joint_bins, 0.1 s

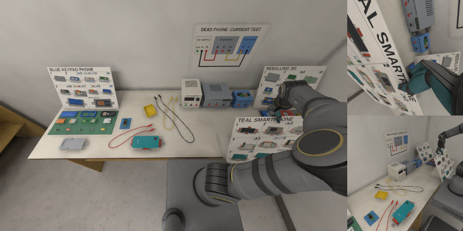R joints -76 -22 -110 107 135 -50 151, 323 -344 244, -47 -48 -74, 86 -5 -51, 0, tips 11 31 104, 16 41 105, 3 43 104. Torso joints 575. Base. Camera 11 158 736, 57 0 -82, 0 -100 0

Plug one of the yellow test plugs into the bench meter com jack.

128 128 128 128 128 128 128 0 128 128 128 128 128 128 128 128 128 128 128 128 128
